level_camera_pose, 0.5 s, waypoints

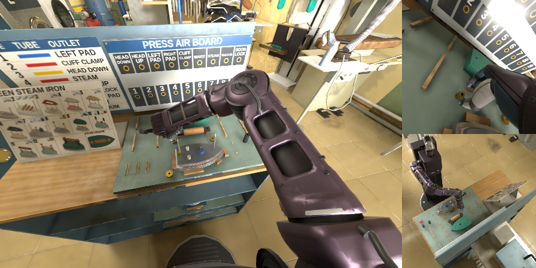R -127 461 405, 0 100 0, 7 0 100, 17, tips 13 19 104, 13 60 106, 6 36 62, -9 34 55, -18 33 49. Base. Head -6 47. Camera 520, 0 73 68, 100 0 0
R468615351500600500507500600017t500500500i500500500m500500500r500500500l500500500 B500500500 E500500

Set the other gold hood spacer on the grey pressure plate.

R469621351500600500507500600017
